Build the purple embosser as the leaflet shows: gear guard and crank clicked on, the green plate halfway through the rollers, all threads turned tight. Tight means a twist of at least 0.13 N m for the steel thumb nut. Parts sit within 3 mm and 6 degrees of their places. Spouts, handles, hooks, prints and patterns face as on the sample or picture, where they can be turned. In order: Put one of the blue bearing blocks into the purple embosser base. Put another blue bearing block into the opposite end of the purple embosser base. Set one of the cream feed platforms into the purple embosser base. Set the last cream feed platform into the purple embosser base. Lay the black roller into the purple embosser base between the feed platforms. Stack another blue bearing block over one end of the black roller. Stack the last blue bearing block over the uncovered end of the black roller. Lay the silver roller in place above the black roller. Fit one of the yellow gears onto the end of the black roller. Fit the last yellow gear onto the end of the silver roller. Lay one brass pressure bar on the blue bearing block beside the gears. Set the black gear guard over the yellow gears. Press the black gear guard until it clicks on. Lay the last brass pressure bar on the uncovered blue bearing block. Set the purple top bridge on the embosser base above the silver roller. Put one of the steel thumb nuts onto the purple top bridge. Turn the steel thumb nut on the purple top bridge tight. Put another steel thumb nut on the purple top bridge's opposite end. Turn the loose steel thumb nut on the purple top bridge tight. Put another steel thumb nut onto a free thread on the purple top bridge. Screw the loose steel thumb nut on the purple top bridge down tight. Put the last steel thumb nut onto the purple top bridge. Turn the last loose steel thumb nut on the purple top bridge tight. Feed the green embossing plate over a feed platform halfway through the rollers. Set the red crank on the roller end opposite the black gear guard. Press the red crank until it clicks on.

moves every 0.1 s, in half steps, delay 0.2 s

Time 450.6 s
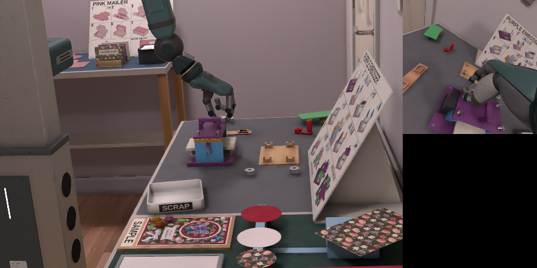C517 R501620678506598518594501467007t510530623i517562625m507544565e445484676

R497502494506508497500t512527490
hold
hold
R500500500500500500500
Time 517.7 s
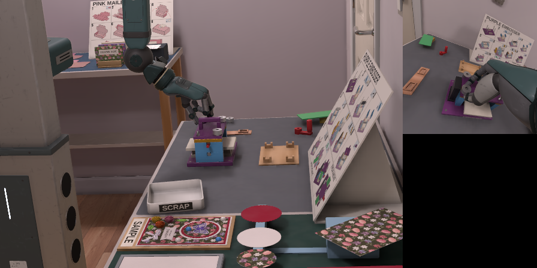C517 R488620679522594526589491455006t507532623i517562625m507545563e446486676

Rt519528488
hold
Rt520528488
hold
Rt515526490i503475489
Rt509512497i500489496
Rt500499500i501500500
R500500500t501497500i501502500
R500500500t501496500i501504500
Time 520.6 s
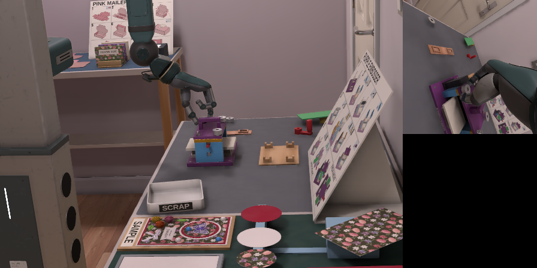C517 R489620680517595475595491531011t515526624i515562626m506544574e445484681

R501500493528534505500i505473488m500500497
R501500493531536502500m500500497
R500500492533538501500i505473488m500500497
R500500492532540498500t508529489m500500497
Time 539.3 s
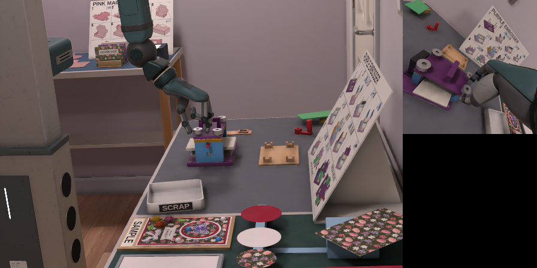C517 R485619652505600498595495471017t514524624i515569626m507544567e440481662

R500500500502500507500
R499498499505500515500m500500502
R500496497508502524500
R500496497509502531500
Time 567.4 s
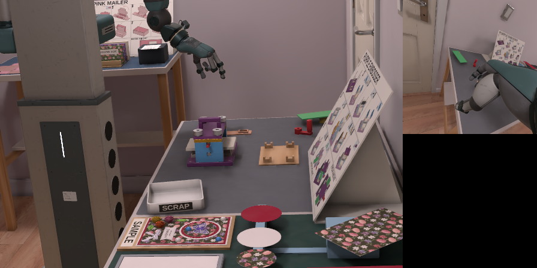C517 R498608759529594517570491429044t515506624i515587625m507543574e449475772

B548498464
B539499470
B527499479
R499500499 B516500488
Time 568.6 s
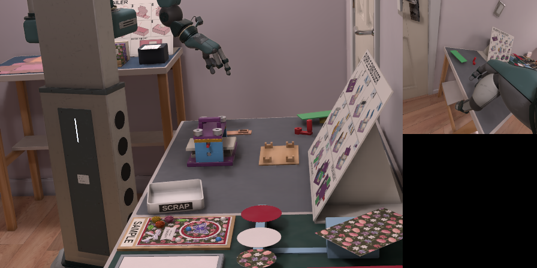C517 R504608771532594512557492418044t515506624i515587625m507543574e458475792

R564518461505510491500
R575520453507512490500
R579520448507512487500
R581520447507512487500
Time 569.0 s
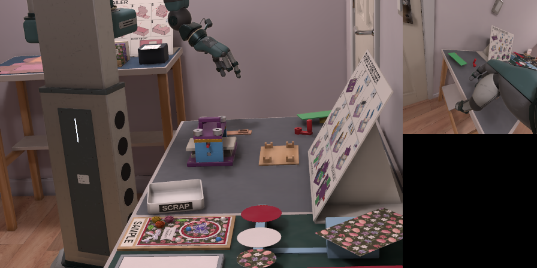C517 R514611765536592514553492415044t515506624i515587625m507543574e462480790

R581520447507512487500
R581520447507512487500
R581520447507512487500
R581520447507512487500
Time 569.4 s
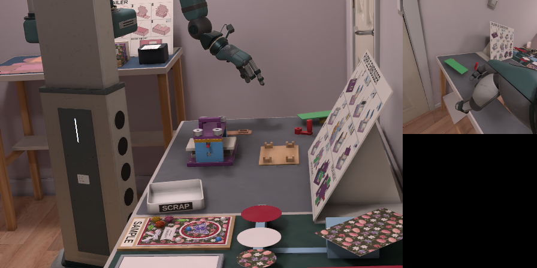C517 R532615754546588515544493411044t515506624i515587625m507543574e468490786

R581520447507512487500
R581520447508510488500
R579520446508510488500
R578520447508510486500
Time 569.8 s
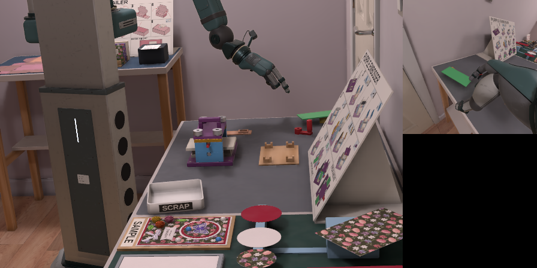C517 R550620743555582516536495407044t515506624i515587625m507543574e473503783

R574520449507510487500
R561520459505508489500
R543518469505506491500
R524520481503504494500
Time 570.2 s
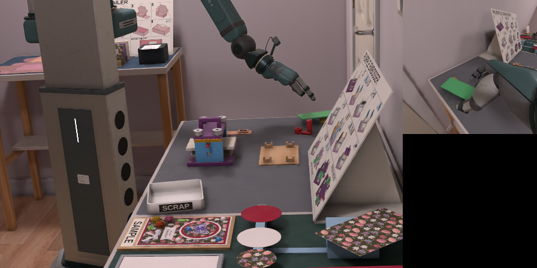C517 R568624732563576517529498404044t515506624i515587625m507543574e477519780

R510522490
R501516496
hold
hold
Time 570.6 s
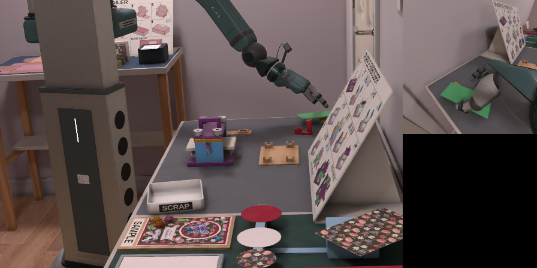C517 R575628727566573517526499403044t515506624i515587625m507543574e478530780

hold
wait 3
R499508501
R497518500
R499526499
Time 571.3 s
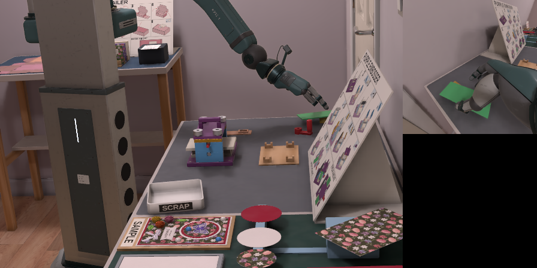C517 R574629727566573517526499403044t515506624i515587625m507543574e478530779

R499530499
R499526501
R499520501
R500510500
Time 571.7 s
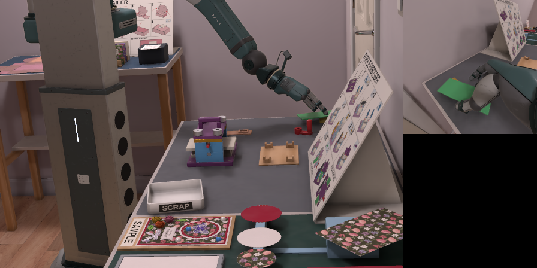C517 R574634727566573517526499403044t515506624i515587625m507543574e478535779

hold
hold
hold
Rt500506500i500495500
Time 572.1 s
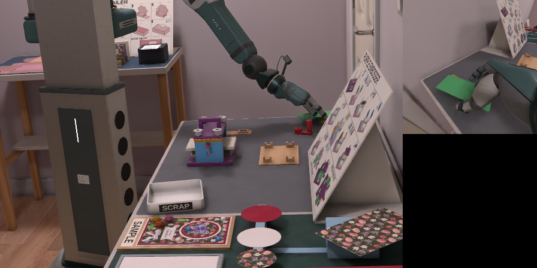C517 R574637727566573517526499403044t515506624i515587625m507543574e478538779

hold
Ri500495500
Rt500505500i500495500
Ri500495500
Ri500495500
Ri500497500
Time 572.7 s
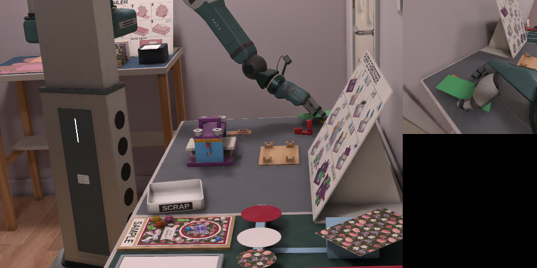C517 R574637727566573517526499403034t515512624i515581625m507543574e478538779

Rt501508499i501492499m500500498
Rt501514498i501487498m500500497
Ri501486498m500500497
Rt501516498i501485498m500500497
Rm500500497
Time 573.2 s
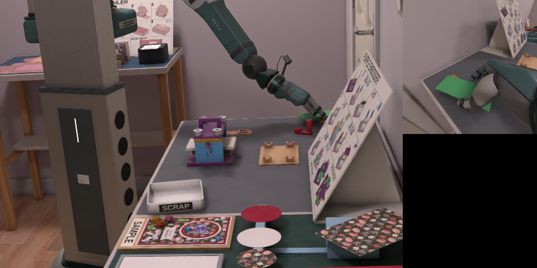C517 R574637727566573517526499403032t515514624i515579625m507543571e478538779

Rm500500497
Ri501485498m500500497
hold
R500490500m500500497
R500474500
R500454500
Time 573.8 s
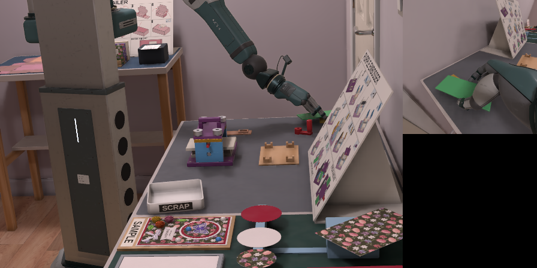C517 R574637727566573517526499403032t515514624i515579625m507544567e478538779

R500436500m500501498
R496438502
R489456509
R475472520500498503500
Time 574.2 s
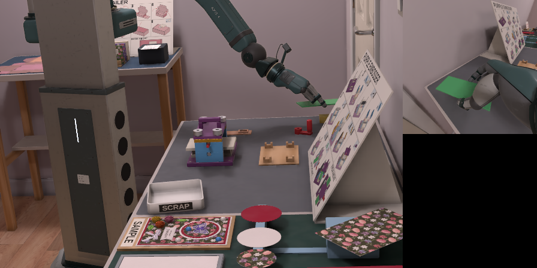C517 R574626727566573516526498403032t515514624i515579625m507544564e478529779

R457476537499496504500
R441474551499496504500
R429470560499496504500
R424466566499494504500
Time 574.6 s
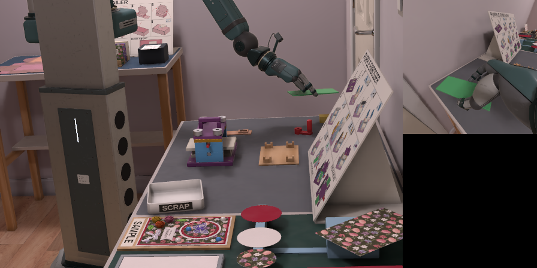C517 R566619733565574517527498404032t515514624i515579625m507545563e477516781

R423466567499494507500
R423466567499494507500
R424466566500494506500
R427466566500494506500
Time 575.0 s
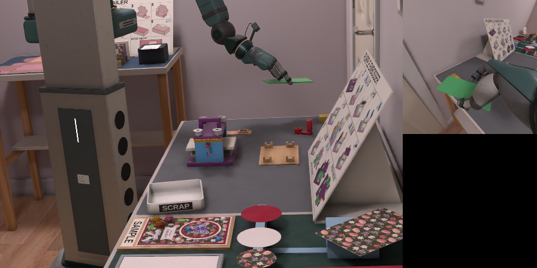C517 R550612746561577518531498405032t515514624i515579625m507545563e472499785

R430468563500494506500
R442474552499496504500
R460482536500496503500
R479492522
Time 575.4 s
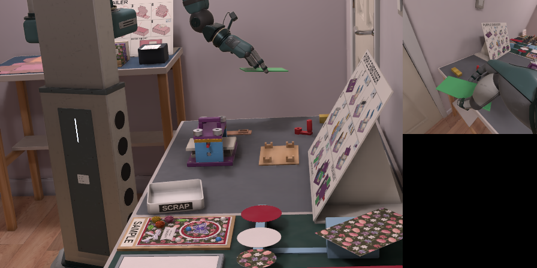C517 R533605759558579520534498406032t515514624i515579625m507545563e466485790

hold
hold
hold
hold
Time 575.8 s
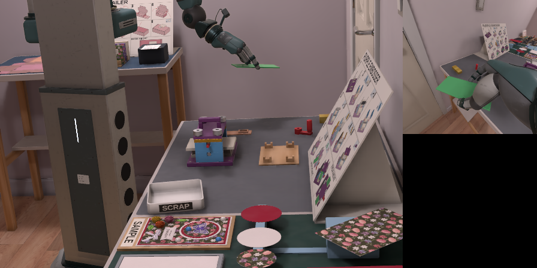C517 R529604763557580520535499406032t515514624i515579625m507545563e463480792

B497500496
B487500486
B474501471
R496498493t500515498m500501499 B460501458
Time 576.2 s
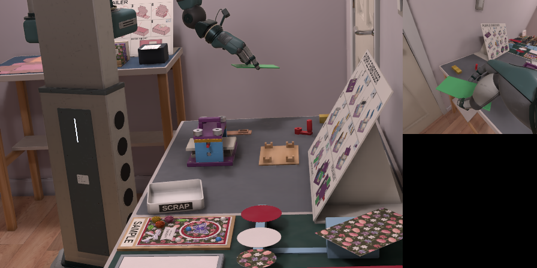C517 R528604759557580519534498406032t515514624i515579625m507545563e462480789

B450502448
B443503439
R499500499 B440503434
B438503434
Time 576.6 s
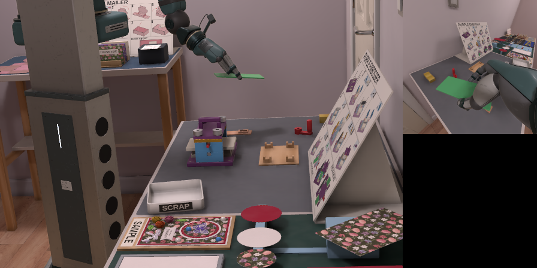C517 R507603722559580510518499402033t514514624i515579625m507546563e447480762

B442503436
B448503442
B458502453
B469501467
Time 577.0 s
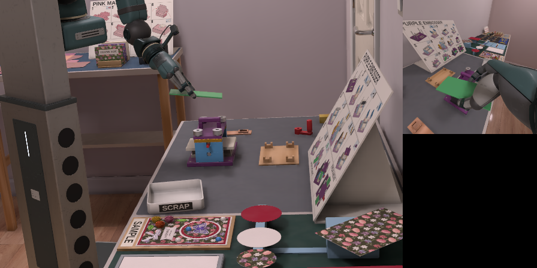C517 R474604681560580498499499400033t514514624i515579625m507546562e424480732

R503500503 B483501481
R503500503
R504500504
hold
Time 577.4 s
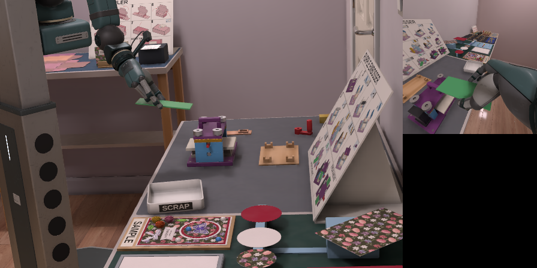C517 R462604669560580495493499400033t514514624i515579625m507546562e415480724

hold
hold
hold
hold
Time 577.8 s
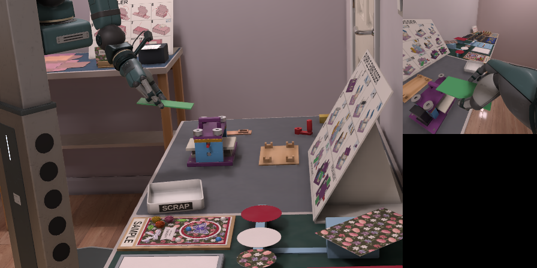C517 R462604670560580495493499400033t514514624i515579625m507546562e415480724

R500514500
R499532499
R499554499
R497570500
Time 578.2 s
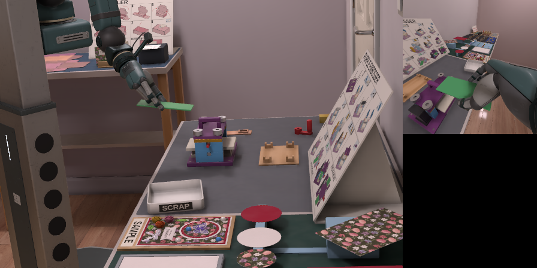C517 R462606669560580495493499400033t514514624i515579625m507546562e415481723

R497572500
R499566501
R500556500
R500548500
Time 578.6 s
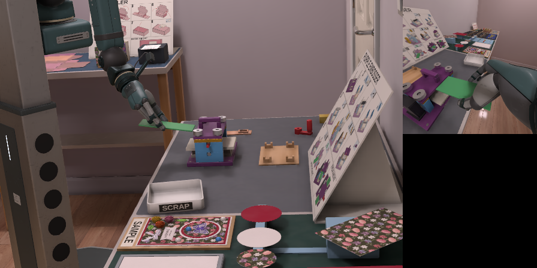C517 R462620669560580495493499400033t514514624i515579625m507546562e419493717

R499536499
R499526501
R497512500
R499504499
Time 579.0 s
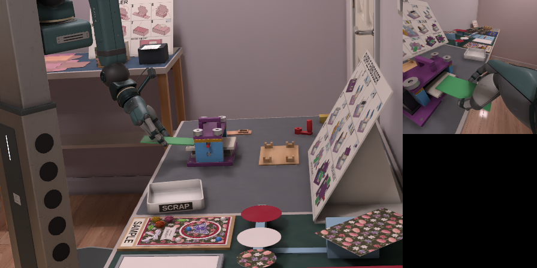C517 R462630669560580495493499400033t514514624i515579625m507546562e422502713

hold
hold
hold
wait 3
Rt502515498
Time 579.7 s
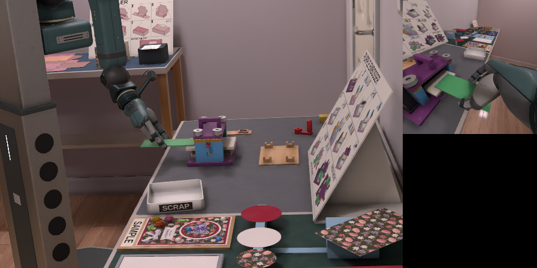C517 R462631669560580494493499400033t514514624i515579625m507546562e422504712

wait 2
R508500500t502514499i502486499
R518500498501498499500t501513499i501487499
R528500496500498497500t501512499
R535500495500500494500i501488498
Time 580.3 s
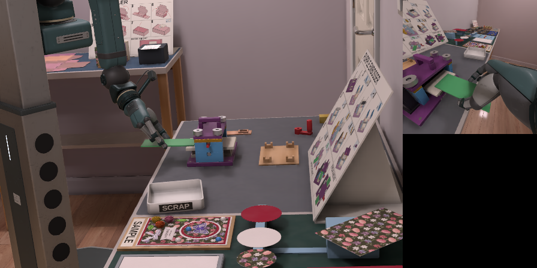C517 R463631669560580495493499400033t515514624i515579625m507546562e423504712

R534500493501500493500
R530502495501500493500
R524500498498500493500t501511499
R520498499
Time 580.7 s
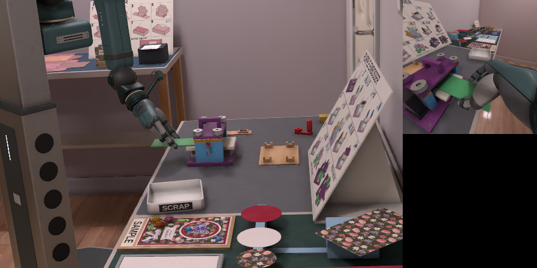C517 R470631668564577496494500400033t515514624i515579625m507546562e426507714

R513498501500500497500
R504500501
hold
hold
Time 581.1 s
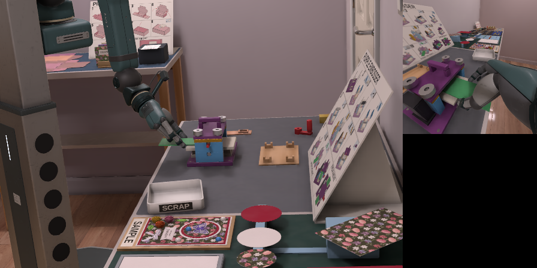C517 R474631668566575495494499400033t515513624i516579625m507546562e427507714

Rt500506500i500495500
Rt500501500i500499500
Rt500498500i500502500
Rt500496500i500504500
Rt500492500i500508500m500499503
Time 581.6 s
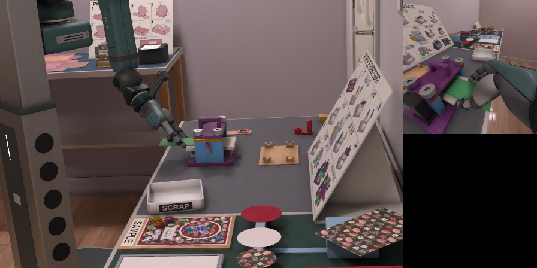C517 R474631668566575495494499400035t515513625i515580625m507546562e427508714

Rm500498507
Rt501496500i500504500m500498507
Rt501500500m500499507
R492500503m500500505
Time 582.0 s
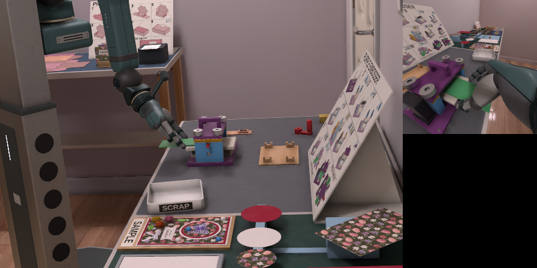C517 R474631668566575495494499400044t515506625i515587625m507544565e427508714

R477500503500504500500t500501500m500500504
R453500505500508500500
R430500510500510500500
R423500512500512500500
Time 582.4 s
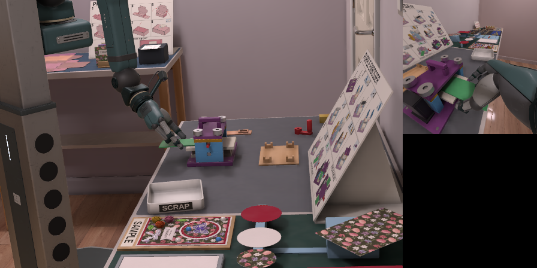C517 R471631668566575494492500400044t515506625i515587625m507543573e425507713

R432498510500510500500
R455500510502506504500
R478500509506498511500
R493496510509492517500
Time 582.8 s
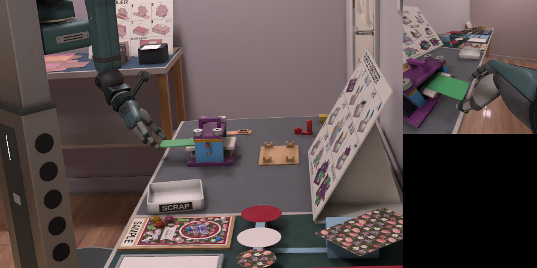C517 R457630670565575490485500401044t515506624i515587625m507543574e421506710

R498494514512488522500
R500494517516484526500
R502492516518484528500
R505492515516482526500
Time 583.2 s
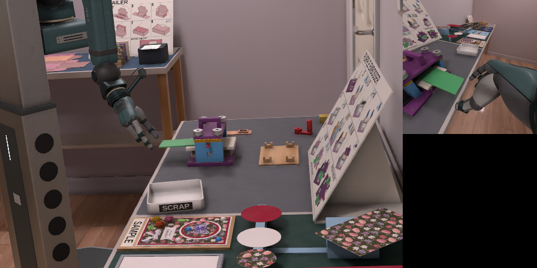C517 R453630674555584499490505401044t515506624i515587625m507543574e419498713

R507492515518480525500
R510492512518480525500
R509492511516482524500
R507494510513484518500
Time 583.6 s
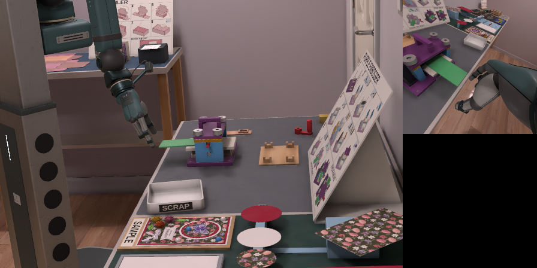C517 R454629678536592517502517402044t515506624i515587625m507543574e418491717

R506496508509488511500
R504496504504494507500
hold
R500500500
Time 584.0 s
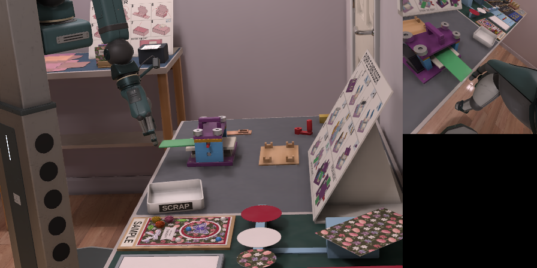C517 R455628680524593527509526404044t515506624i515587625m507543574e419490718

R501500499500500500500
hold
R500500500
hold
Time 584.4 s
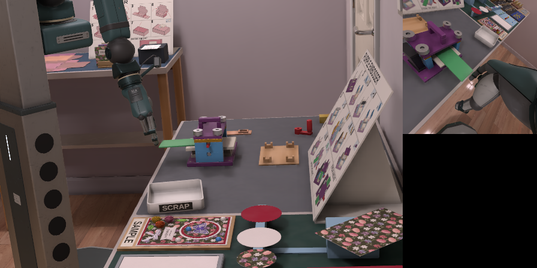C517 R455628680522593529510527404044t515506624i515587625m507543574e419490718

hold
R500502497
R504504496
R513502495500498500500
R521500495500496500500
R524500495500496500500
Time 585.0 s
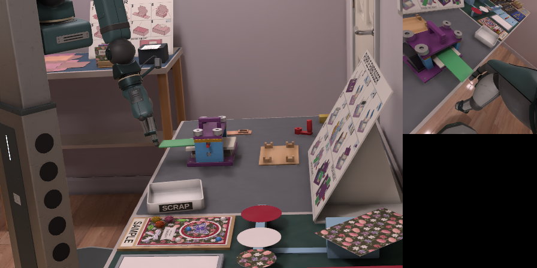C517 R456628679522593529510527404044t515506624i515587625m507543574e419490718

R527500495500496500500
R528500496500496500500
R528500496500496500500
R525500496500496500500
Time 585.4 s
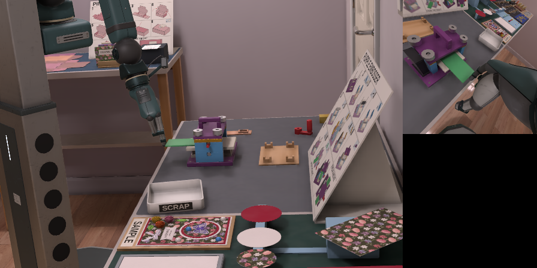C517 R462628678521593530513527405044t515506624i515587625m507543574e422492719

R521498495
R513500498500498500500
hold
hold
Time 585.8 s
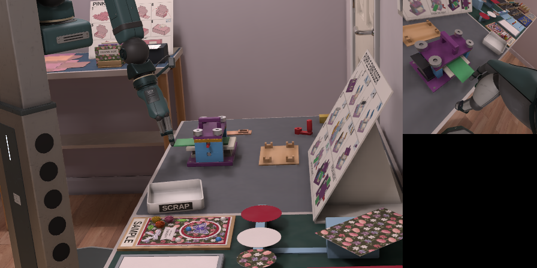C517 R466628677521593530515527405044t515506624i515587625m507543574e423493719

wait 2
R496498504
R494498506
R503498503
R511500500500498500500
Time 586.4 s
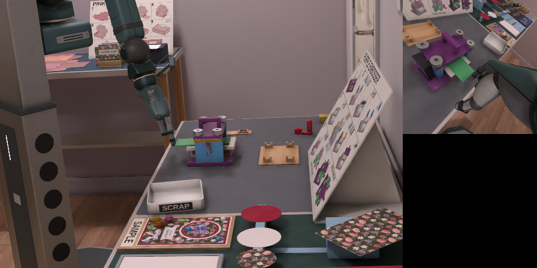C517 R466628678520593530516527405044t515506624i515587625m507543574e423493719

R518500498500496500500
R523500497
R521500498500498500500
R516500498500498500500
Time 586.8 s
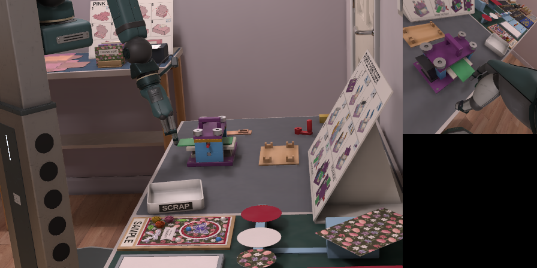C517 R468628678520593530517527405044t515506624i515587625m507543574e424493720

R510500498
hold
hold
hold
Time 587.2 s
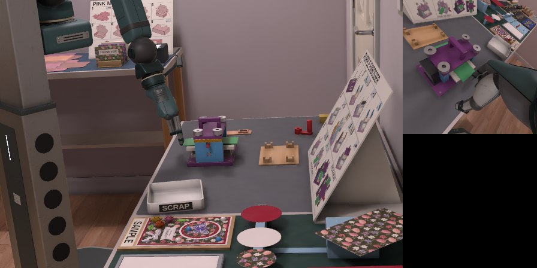C517 R471628677520593531518527406044t515506624i515587625m507543574e426495720

hold
R486498503
R473496505500504500500t500505500i500494500
R473484505t500511500i500488500
R482468502500502500500t500511500i500488500
R492448500t500510500i500489500
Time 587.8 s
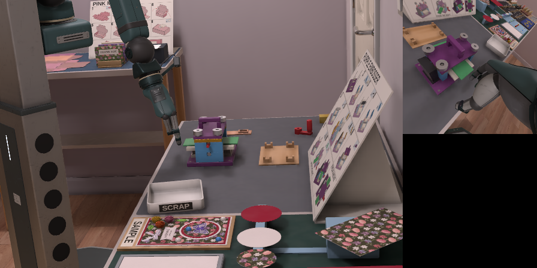C517 R468627678520593530517527405040t515508625i515585625m507543574e424492720

R496434502t500508500i500495500
R499442501t500500499i500496500
R500460500t501513497i502484496m500500498
R501480499t500502499i500496499m500500501
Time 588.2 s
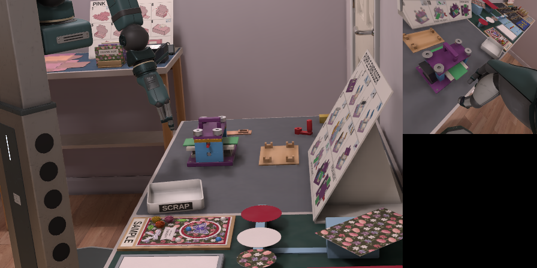C517 R466618678521593530516527405024t515519625i515573626m507543574e420485724

Rt501515498i501487497m500500498
Rt500497502i499508502m500500501
hold
Ri499509502 B500500501
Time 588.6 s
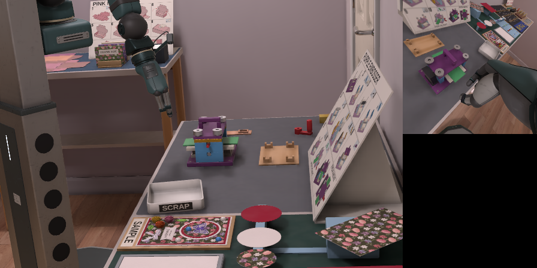C517 R466612678520593530516527405012t516526623i516564624m507543573e419481726

Rt499497500 B498500506
B496500514
B494500526
R500500500 B491500538
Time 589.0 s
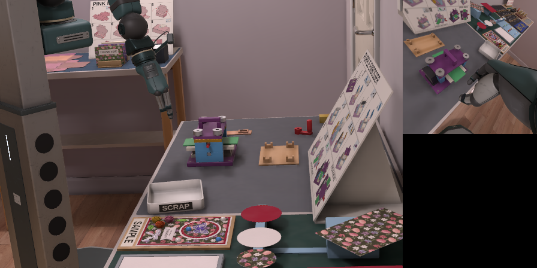C517 R466612679520593530517527405018t515523625i515570626m507543574e419481726

R501500501 B488499548
B486499558
R500500500 B484499566
R501500501 B483499572
